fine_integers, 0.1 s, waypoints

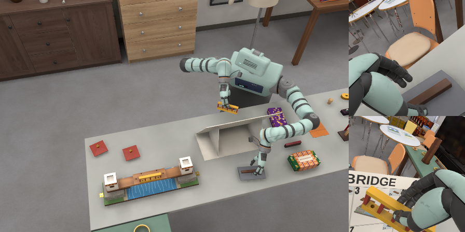R 593 -32 290, 7 38 -92, 99 5 10, 8, tips 13 29 103, 19 49 105, 4 49 105. L 757 205 57, 17 -29 -94, -86 -52 0, 41, tips 13 -13 105, 18 -66 105, 3 -66 105. Base. Camera 1634 158 1445, -57 -27 -78, -44 90 0
59266,-3164,29001,-19750,-21105,-4913,784,1317,2895,10337,1865,4936,10518,439,4942,10457,75657,20460,5678,25614,-14437,4398,4095,1305,-1250,10472,1768,-6589,10536,332,-6623,10520,0,0,0

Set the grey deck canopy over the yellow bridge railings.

59334,-3200,29024,-19718,-21102,-4909,0,1458,4480,9711,1782,4123,10198,345,4261,10105,75565,20674,5695,25641,-14491,4501,3973,1317,-1257,10474,1827,-6622,10527,391,-6558,10539,28,-40,5
